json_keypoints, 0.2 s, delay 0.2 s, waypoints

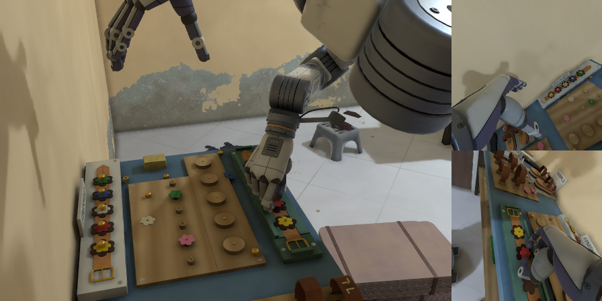R 414 -70 10, 0 0 -100, 57 82 0, 14, tips 17 27 107, 18 66 108, 7 45 62, -10 43 56, -22 42 51. L 611 28 355, 0 0 -100, -100 0 0, 96, tips 15 12 123, 21 -106 124, 4 -106 125, -13 -107 122, -28 -104 102. Base. Camera 608 659 546, -12 -87 -48, -99 14 -1
{"right": {"points": [413.5, -69.5, 129.9, 404.1, -83.7, 10.0, 423.4, -56.1, 9.9], "thumb": [17.1, 26.7, 107.0], "index": [17.8, 65.7, 107.9], "middle": [6.6, 45.0, 62.3], "ring": [-10.3, 42.8, 56.0], "little": [-22.0, 41.8, 50.8]}, "left": {"points": [611.2, 27.6, 475.0, 553.2, 27.6, 355.0, 669.2, 27.6, 355.0], "thumb": [15.1, 12.0, 123.1], "index": [21.1, -105.7, 124.2], "middle": [4.0, -106.2, 125.3], "ring": [-12.5, -106.9, 121.6], "little": [-28.1, -104.4, 102.2]}, "base": [0.0, 0.0, 0.000]}

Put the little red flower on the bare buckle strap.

{"right": {"points": [413.5, -69.6, 125.5, 408.1, -78.1, 5.5, 419.4, -61.6, 5.5], "thumb": [16.8, 30.0, 105.4], "index": [18.5, 60.6, 106.3], "middle": [6.6, 45.0, 62.2], "ring": [-9.7, 41.7, 56.4], "little": [-21.3, 40.8, 51.3]}, "left": {"points": [611.4, 27.5, 474.9, 553.4, 27.6, 355.0, 669.4, 27.5, 354.9]}, "base": [-0.8, -0.1, 0.000]}
